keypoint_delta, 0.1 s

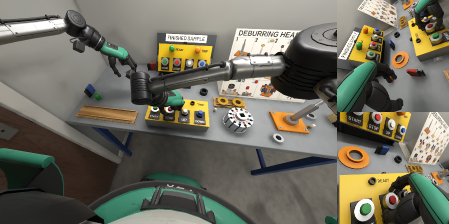R 0 387 281, -1 100 1, 77 0 63, 42, tips 15 19 124, 24 75 125, 6 76 125, -10 42 57, -22 41 51. L -206 329 452, -1 100 -1, -97 -1 -23, 46, tips 15 -16 124, 24 -77 126, 6 -77 126, -10 -40 66, -21 -39 60. Base. Head 9 49. Camera 463, -1 82 57, 100 2 0

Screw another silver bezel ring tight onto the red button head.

R500500501527500474476500521t499498500i500500500m500502500r500497504l500498504 L500500500505500501496500499t501500500i500500500m500501500r500500500l501500500 B500500500 E500500
